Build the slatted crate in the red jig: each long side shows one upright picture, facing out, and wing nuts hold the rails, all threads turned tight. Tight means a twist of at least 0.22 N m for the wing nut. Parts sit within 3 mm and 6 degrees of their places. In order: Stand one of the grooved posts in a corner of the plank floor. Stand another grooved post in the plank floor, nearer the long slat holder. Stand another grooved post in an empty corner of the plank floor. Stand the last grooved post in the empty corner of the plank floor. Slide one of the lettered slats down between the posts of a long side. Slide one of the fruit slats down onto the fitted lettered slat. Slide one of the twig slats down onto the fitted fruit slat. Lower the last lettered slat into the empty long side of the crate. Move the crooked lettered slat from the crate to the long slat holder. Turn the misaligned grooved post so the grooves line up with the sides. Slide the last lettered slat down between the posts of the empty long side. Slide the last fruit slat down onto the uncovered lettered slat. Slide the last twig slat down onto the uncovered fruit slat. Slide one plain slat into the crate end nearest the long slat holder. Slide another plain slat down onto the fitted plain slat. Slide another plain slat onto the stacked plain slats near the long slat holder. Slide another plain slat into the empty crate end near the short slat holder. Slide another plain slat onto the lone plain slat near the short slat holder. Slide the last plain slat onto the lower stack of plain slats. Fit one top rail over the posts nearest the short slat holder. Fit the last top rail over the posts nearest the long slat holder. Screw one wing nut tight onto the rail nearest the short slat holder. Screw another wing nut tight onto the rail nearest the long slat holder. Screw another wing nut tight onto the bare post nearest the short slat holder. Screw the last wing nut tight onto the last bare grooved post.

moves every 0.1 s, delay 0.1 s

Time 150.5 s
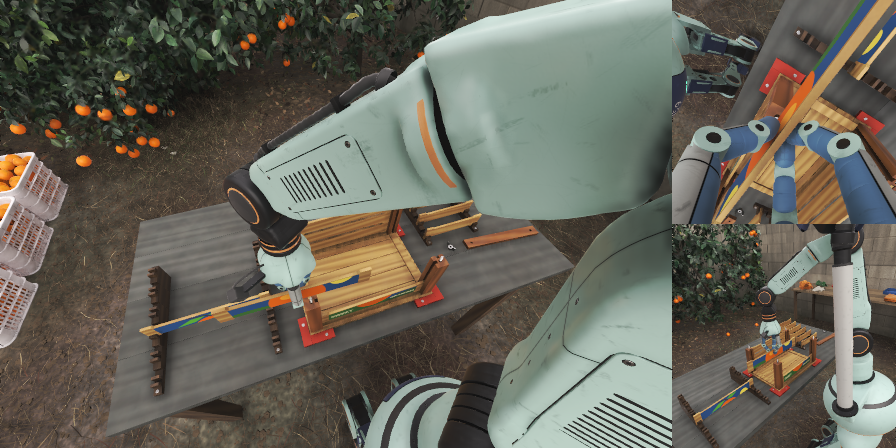C552 R491618304501600492468508594003t500488646i504505646m492505644e546507263 E482552

R561499523
R562499523
R561501522
R552505519
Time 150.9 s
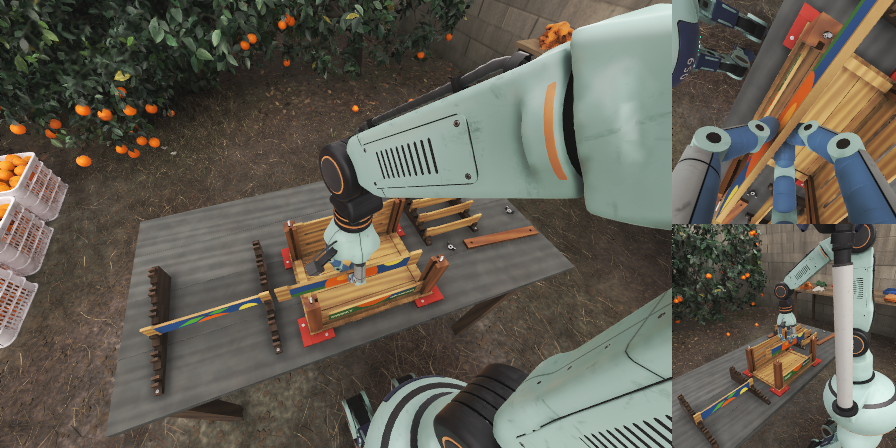C552 R517618313501600492468508594003t500488646i504505646m492505644e551506256 E482552

R540510515
R522515509
R508518504
R501519501
